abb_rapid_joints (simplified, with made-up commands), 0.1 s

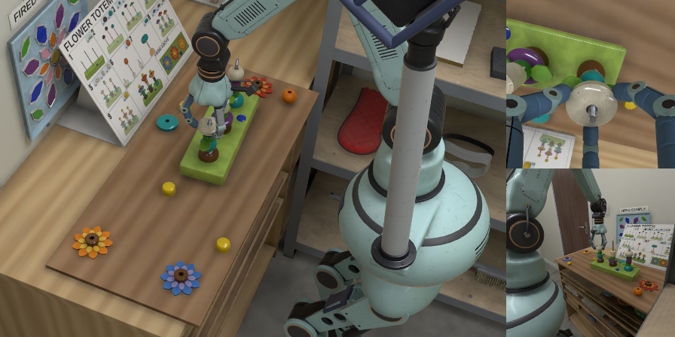R joints -13 16 117 -2 40 -70, 398 91 158, -1 0 -100, 10 99 0, 48, tips 0 -31 146, 29 17 147, -28 16 146. Torso joints 279. Base. Camera -184 1171 1378, 26 -62 -74, -88 -47 8
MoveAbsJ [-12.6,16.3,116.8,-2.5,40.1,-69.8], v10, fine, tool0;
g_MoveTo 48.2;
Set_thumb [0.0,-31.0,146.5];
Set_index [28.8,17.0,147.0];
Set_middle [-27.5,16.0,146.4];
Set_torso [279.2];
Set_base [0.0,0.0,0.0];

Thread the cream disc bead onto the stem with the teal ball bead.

MoveAbsJ [-12.5,17.6,117.5,-2.6,37.9,-69.8], v150, fine, tool0;
g_MoveTo 33.8;
Set_thumb [0.0,-21.0,143.2];
Set_index [15.5,8.4,142.2];
Set_middle [-15.4,8.6,141.8];
